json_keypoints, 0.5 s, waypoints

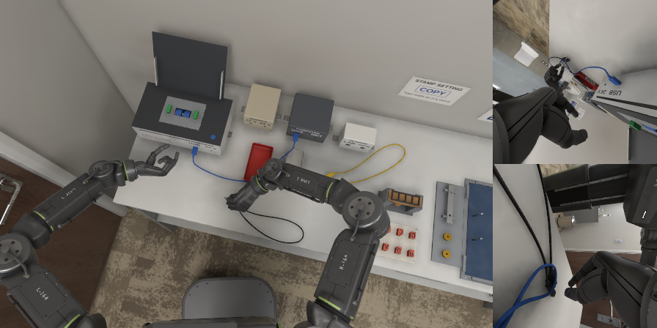R 455 -44 47, 24 62 -75, -92 40 4, 0, tips 13 30 105, 14 46 106, 5 37 63, -8 34 56, -18 33 50. L 586 131 166, 78 -63 2, 57 72 41, 14, tips 13 -21 104, 13 -58 106, 5 -36 62, -8 -34 55, -18 -33 50. Base. Camera 218 -74 1159, 31 -2 -95, -4 -100 1
{"right": {"points": [426.1, -118.6, 136.3, 463.9, -47.9, 46.5, 445.6, -39.9, 47.3], "thumb": [12.7, 30.4, 104.9], "index": [13.8, 46.4, 106.2], "middle": [5.4, 36.5, 62.6], "ring": [-8.3, 33.6, 55.9], "little": [-18.1, 32.8, 50.4]}, "left": {"points": [492.9, 205.6, 164.5, 596.1, 142.7, 173.4, 576.8, 118.3, 159.4], "thumb": [12.6, -20.6, 104.1], "index": [13.0, -58.2, 105.6], "middle": [5.4, -36.3, 62.4], "ring": [-8.3, -34.3, 55.1], "little": [-17.7, -33.2, 49.7]}, "base": [0.0, 0.0, 0.000]}

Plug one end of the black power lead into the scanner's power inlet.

{"right": {"points": [441.7, -110.1, 108.4, 476.6, -37.7, 18.8, 458.0, -30.4, 19.7], "thumb": [12.6, 39.2, 103.2], "index": [14.9, 37.3, 103.5], "middle": [5.4, 36.5, 59.6], "ring": [-8.3, 33.6, 52.9], "little": [-17.1, 32.8, 48.4]}, "left": {"points": [492.7, 205.7, 164.5, 595.9, 142.7, 173.6, 576.6, 118.3, 159.5], "thumb": [12.7, -20.4, 104.2], "index": [12.9, -58.4, 105.5], "middle": [5.4, -36.3, 62.5], "ring": [-8.3, -34.3, 54.4], "little": [-18.0, -33.2, 49.0]}, "base": [0.1, -0.1, 0.000]}
